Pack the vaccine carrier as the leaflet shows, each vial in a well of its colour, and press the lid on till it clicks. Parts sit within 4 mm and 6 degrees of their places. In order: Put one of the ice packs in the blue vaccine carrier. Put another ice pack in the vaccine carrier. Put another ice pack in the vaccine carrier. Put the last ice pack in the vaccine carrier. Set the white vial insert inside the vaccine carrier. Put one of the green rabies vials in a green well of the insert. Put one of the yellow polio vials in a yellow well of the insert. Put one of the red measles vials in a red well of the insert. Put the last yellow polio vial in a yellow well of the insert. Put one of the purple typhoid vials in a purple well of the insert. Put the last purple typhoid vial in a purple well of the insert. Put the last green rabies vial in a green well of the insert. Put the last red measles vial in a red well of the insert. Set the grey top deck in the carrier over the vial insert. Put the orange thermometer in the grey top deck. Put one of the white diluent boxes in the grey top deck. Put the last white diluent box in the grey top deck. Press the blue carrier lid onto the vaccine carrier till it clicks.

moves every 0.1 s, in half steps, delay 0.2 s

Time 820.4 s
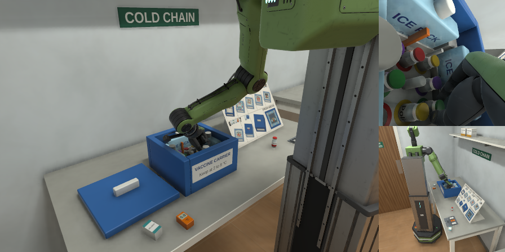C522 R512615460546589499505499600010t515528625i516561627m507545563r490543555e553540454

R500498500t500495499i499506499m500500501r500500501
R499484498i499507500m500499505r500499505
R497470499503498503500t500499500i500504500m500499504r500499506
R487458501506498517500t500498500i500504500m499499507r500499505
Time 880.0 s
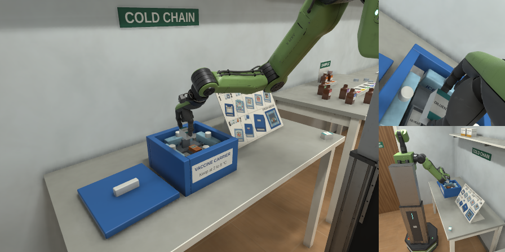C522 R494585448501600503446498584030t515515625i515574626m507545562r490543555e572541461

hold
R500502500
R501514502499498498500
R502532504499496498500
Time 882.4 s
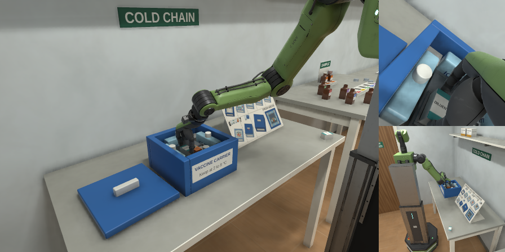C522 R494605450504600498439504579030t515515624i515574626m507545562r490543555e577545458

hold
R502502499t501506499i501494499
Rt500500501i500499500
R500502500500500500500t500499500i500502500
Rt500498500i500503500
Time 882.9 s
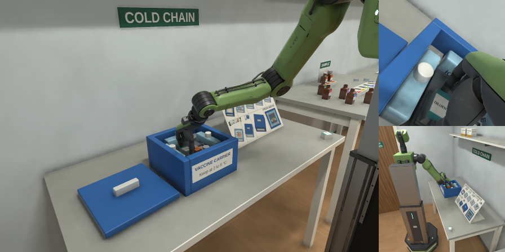C522 R494606450504600497439505579031t515514624i515575626m507545562r490543555e577545458

Rt500497500i500504500
R501498497t500497500
R501486497501500502500t500499500i500504500m500499502r500499502
R503472501503502501500t500498500i500505500m500498507r500498506
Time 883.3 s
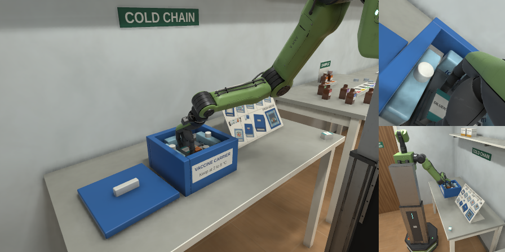C522 R494606450504600497439505579036t515511625i515579626m507545562r490543555e576545458

R510456508506512499500t500497500i500506500m500498507r500498507
R519450518508524499500m500499507r500498506
R527454532510536498500m500500505r500499505
R534466542510544498500m500501504
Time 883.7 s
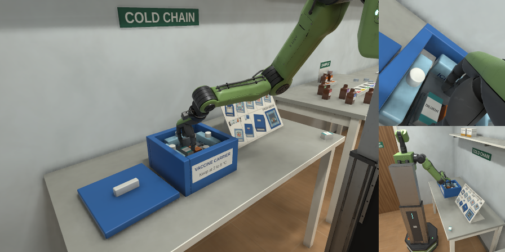C522 R496598452504600501446501584041t515508625i515585626m507543570r490541563e576543461

R536474552513548499500
R539480557514550498500
R539482562519550498500
R538482560519546498500
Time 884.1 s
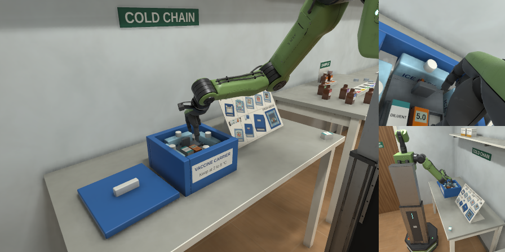C522 R503592462506599508476493597042t515507625i515586626m507544574r490540566e574540464

R530486548516534497500
R523490531512522497500
R512494517
R504498505502504499500
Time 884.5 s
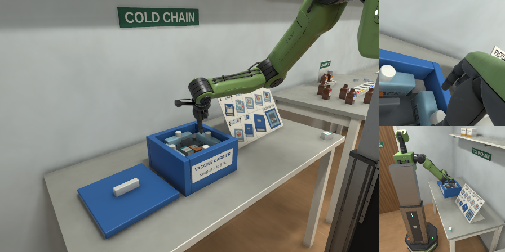C522 R510589472511598517502483598042t515507625i515586626m507544574r490540566e573538466

hold
hold
hold
B500500495
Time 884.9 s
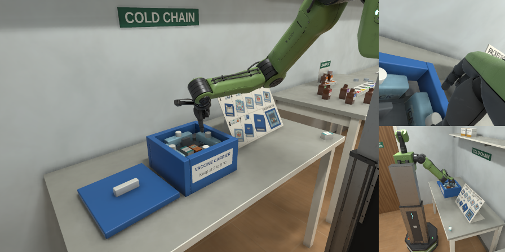C522 R510589473511598518503482598042t515507625i515586626m507544574r490540566e573538466

B500500488
B500500479
R501500502 B500500470
B500500461
R503500501 B500500454
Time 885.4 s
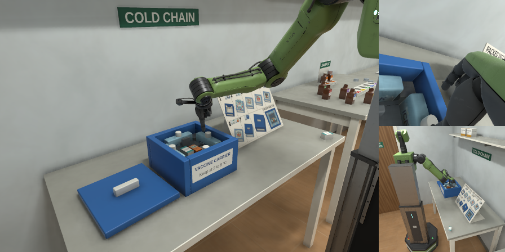C522 R513589476512598517506482598042t515507625i515586626m507544574r490540566e575538467

B500500447
B500500440
B500500434
R501500502 B500500428
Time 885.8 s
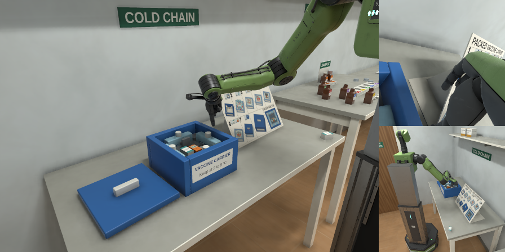C522 R529589492514598516521482596042t515507625i515586626m507544574r490540566e591538475

B500500424
R503498501500500500500 B500500420
R502498499 B500500417
B500500415
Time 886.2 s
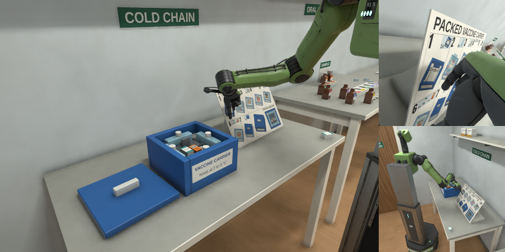C522 R554589510517598512540482590042t515507625i515586626m507544574r490540566e612538480

B500500414
B500500414
B500500415
B500500416
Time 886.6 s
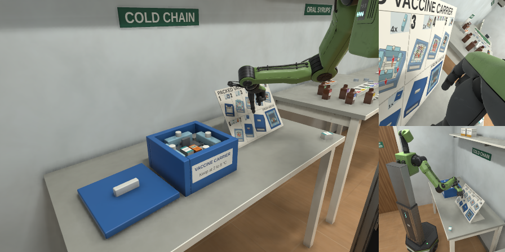C522 R588589524520598508561481577042t515507625i515586626m507544574r490540566e637538481

B500500418
B500500422
B500500427
B500500432
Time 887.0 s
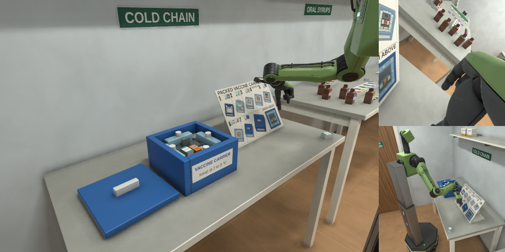C522 R620589529521598503576481562042t515507625i515586626m507544574r490540566e655538477

B500500437
B500500444
B500500451
B500500459
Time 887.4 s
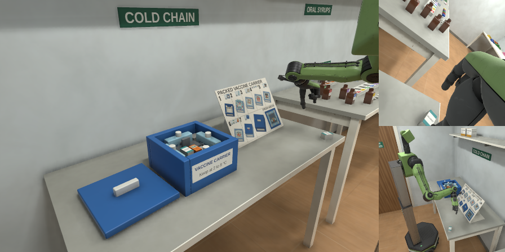C522 R649589527521598499587482546042t515507625i515586626m507544574r490540566e674538469

R498498501 B500500468
B500500476
B500500485
R497500499 B500500493
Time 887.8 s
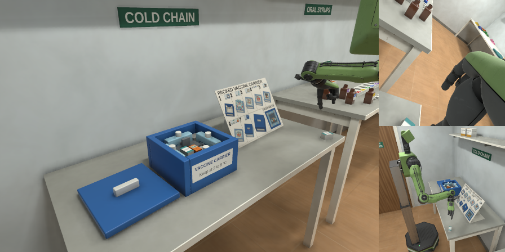C522 R668589523521598496592482534042t515507625i515586626m507544574r490540566e686538462

hold
hold
hold
R500514500501502502500
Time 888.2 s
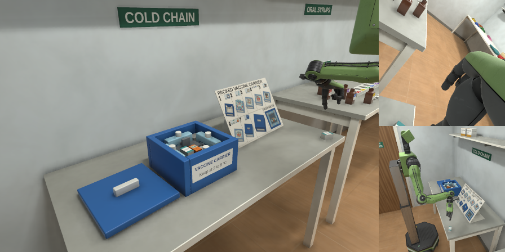C522 R671589522521598496593482532042t515507625i515586626m507544574r490540566e687538461

R503532501500504504500
R504560500499508507500
R504584500500510511500
R504598500499510513500
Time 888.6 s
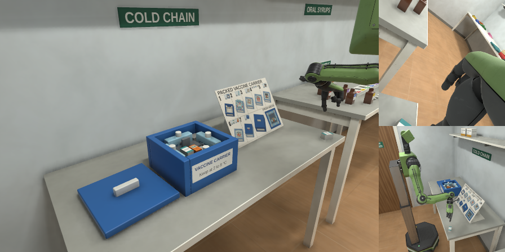C522 R671596522518598495594484529042t515507625i515586626m507544574r490540566e685540460

R506596499499508512500
R505574498500504509500
R503546497501502506500
R502520499
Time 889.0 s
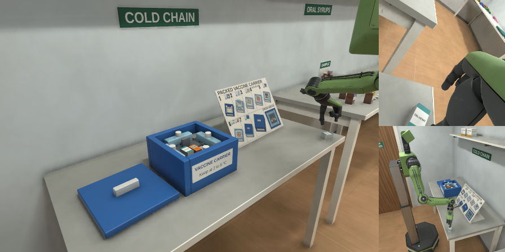C522 R672613522510599493597492524042t515507625i515586626m507544574r490540566e680544458

hold
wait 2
R501512497501502502500
R501524497499502503500
R499538498498502505500
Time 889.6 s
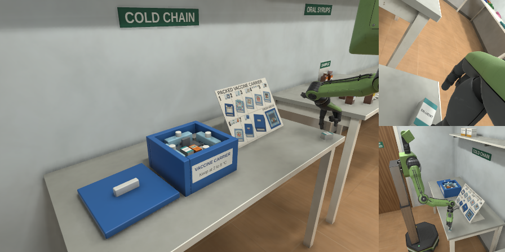C522 R672617522508599493597494523042t515507625i515586626m507544574r490540566e678545458

R500542500499502507500t500503500i500497500
R500538500t500504500
R500526500500500504500i500497500
R500514500t500503500i500496500
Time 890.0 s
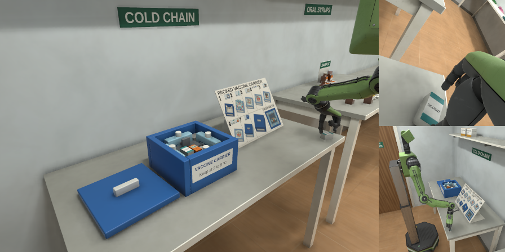C522 R672625521504600493598498522040t515509625i515584626m507544574r490540566e674546458

Rt500503500i500496500
R498500501t500503500i500496500
Rt500503500i500495500
Rt500504500i500495500
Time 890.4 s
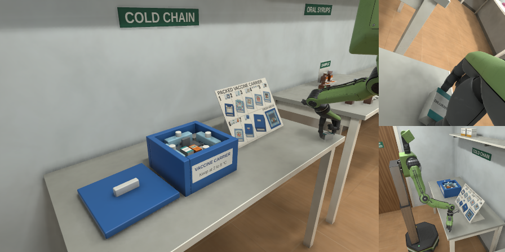C522 R672628521503600492598499522034t515513625i515580626m507544574r490540566e673547458

Rt500504500i500494500
Rt500503499i500496499
Rt501507499i501493499m500500498r500500498
R500498500t501512498i501489498m500500497r500500497
R502488499501500497500m500500497r500500497
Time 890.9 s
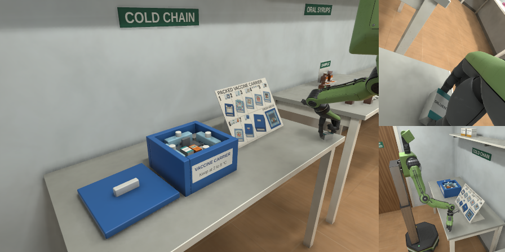C522 R672628521502600492598499522030t515514624i515576626m507544574r490540566e673547458

R497472499501496497500t501513499i501487498m500500497r500500497
R487448499501482497500m500500497r500500497
R473428499499468498500m500500497r500500497
R463412497499456498500
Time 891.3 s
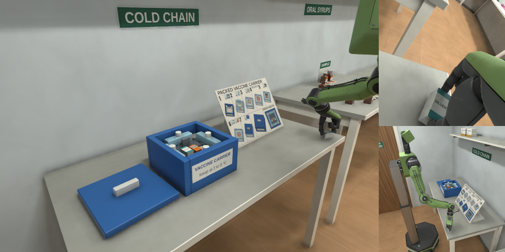C522 R672624521504600493597498524029t515516624i515575625m507544570r490540561e677546457

R456406494499448498500m500500497r500501497
R457404491501444497500
R460408489502446495500m500500497
R466414489504450494500m500500497r500501499
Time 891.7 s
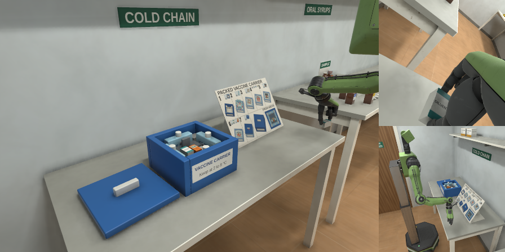C522 R664605521508600495584496554029t515516625i515575625m507544566r490541558e688541454

R472420491506456493500
R480442494504468494500
R487464495502480495500t500512498m500501500r500501499
R492484497501490497500
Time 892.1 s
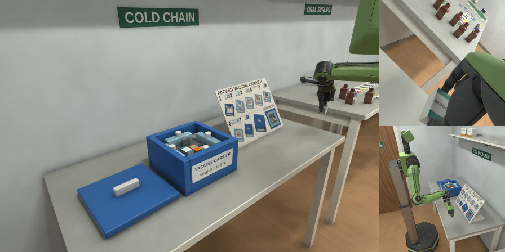C522 R659589519512599501563491577029t515516625i515575625m507544563r490542557e696535454

R497494499
hold
hold
B500500501
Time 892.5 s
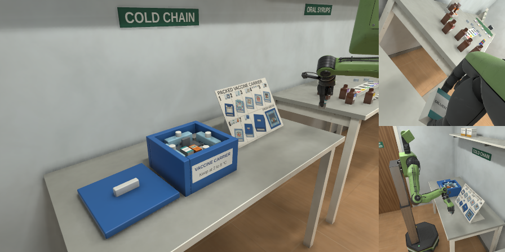C522 R657584519515599504555489583029t515516624i515575625m507545563r490543556e699532455

R498500501 B500500507
B500500516
B500500527
R497500499 B500500535
B500500543
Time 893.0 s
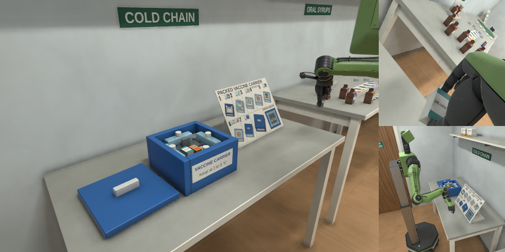C522 R652585520514599504552489585029t515516624i515575625m507545563r490543556e696532458

R497500499 B500500550
B500500558
R498500501500498500500 B500500565
B500500570
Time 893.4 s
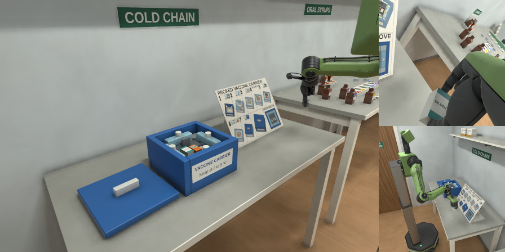C522 R632585522513599506539489591029t515516624i515575625m507545563r490543556e684532467

R497498499 B500500574
B500500578
B500500581
B500500584
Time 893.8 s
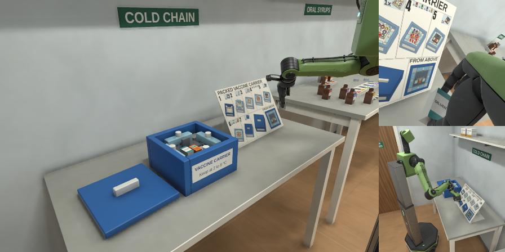C522 R601584520512599509518489598029t515516624i515575625m507545563r490543556e664532477

B500500586
B500500587
B500500585
B500500583
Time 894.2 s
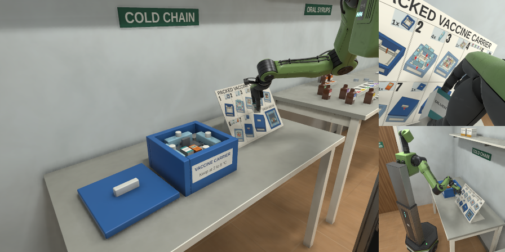C522 R568584509509599511493489599029t515516624i515575625m507545563r490543556e639532484

B500500581
R500500500 B500500579
B500500574
B500500568
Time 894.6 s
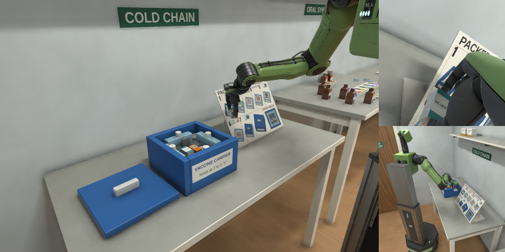C522 R539584492507599513470489595029t515516624i515575625m507545563r490543556e615532484

B500500562
B500500556
B500500549
R502500499 B500500541
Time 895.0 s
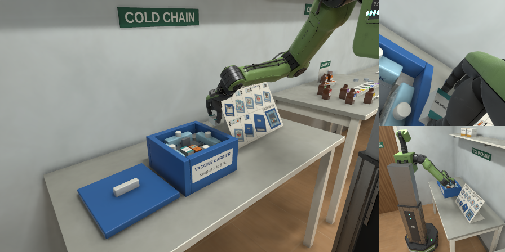C522 R520585474504599514453489588029t515516624i515575625m507545563r490543556e596532480

R503500501 B500500532
B500500524
B500500515
R503500501500502500500
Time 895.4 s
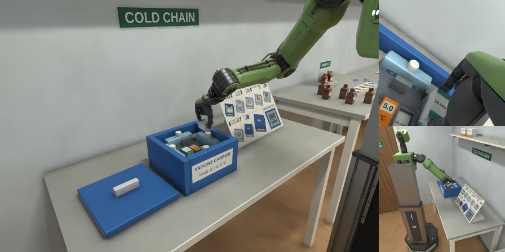C522 R511585463502599515445489583029t515516624i515575625m507545563r490543556e586532477

hold
hold
hold
hold
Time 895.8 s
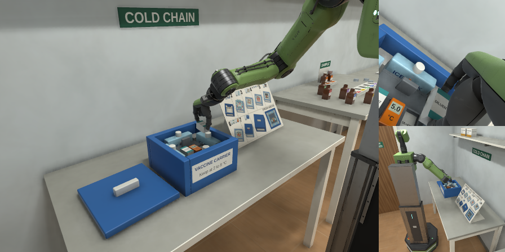C522 R511585462503599515444489582029t515516624i515575625m507545563r490543556e585532476

hold
R497514499497496499500
R496532500497494497500
R497560503493490494500
R497576503490490493500
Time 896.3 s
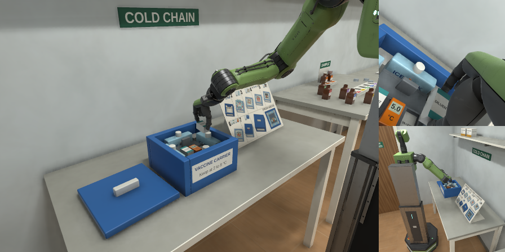C522 R510587462503599514443490582029t515516624i515575625m507545563r490543556e586533475

R501570502489494496500
R502546499491498500500
R502522499
hold
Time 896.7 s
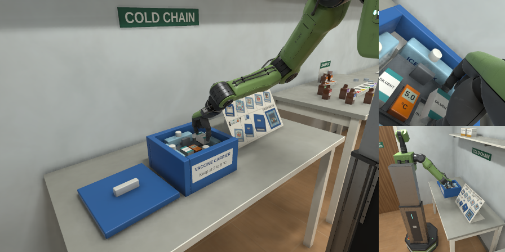C522 R510599462506599508439497579029t514516624i515575625m507545563r490543556e588537472

hold
hold
hold
R500504500
R500508500498498501500
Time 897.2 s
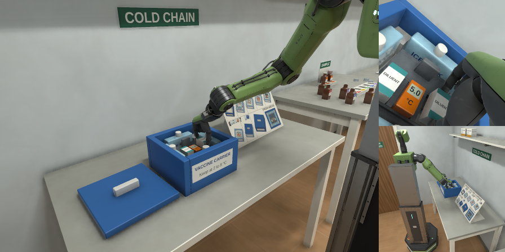C522 R510602462505600506439498579029t514516624i515575625m507545563r490543556e589537471

R499510498
R500510500
R500512500499500498500
R500514500
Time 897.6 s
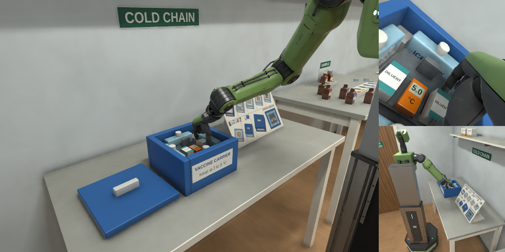C522 R510604462505600505438499578029t514516624i515575625m507545563r490543556e589538471

hold
hold
hold
hold
